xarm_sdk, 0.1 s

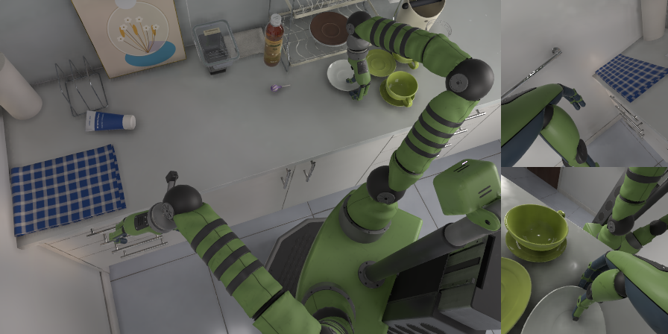R 289 -539 19, 14 -15 -98, -69 69 -20, 33, tips 14 17 147, 23 65 144, 6 65 144. L 579 243 206, 0 0 -100, -81 -59 0, 118, tips 15 27 141, 23 -110 144, 6 -110 144. Camera 269 350 1177, 16 -36 -92, -90 -44 2
right.set_servo_cartesian([288.8, -539.3, 18.8, -168.2, -0.1, -134.8])
right.set_gripper_position(240)
right.move_thumb(14.5, 16.6, 146.5)
right.move_index(23.2, 64.9, 143.6)
right.move_middle(6.2, 64.9, 144.1)
left.set_servo_cartesian([579.2, 243.2, 205.8, -179.9, 0.1, -54.1])
left.set_gripper_position(850)
left.move_thumb(15.1, 27.5, 140.9)
left.move_index(23.1, -110.2, 143.8)
left.move_middle(6.1, -110.3, 143.7)

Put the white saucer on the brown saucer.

right.set_servo_cartesian([289.3, -540.1, 17.8, -168.0, -0.1, -134.9])
right.set_gripper_position(230)
right.move_thumb(14.5, 19.0, 146.5)
right.move_index(23.2, 62.6, 143.8)
right.move_middle(6.1, 61.9, 144.1)
left.set_servo_cartesian([579.1, 242.9, 205.9, -180.0, 0.1, -54.1])
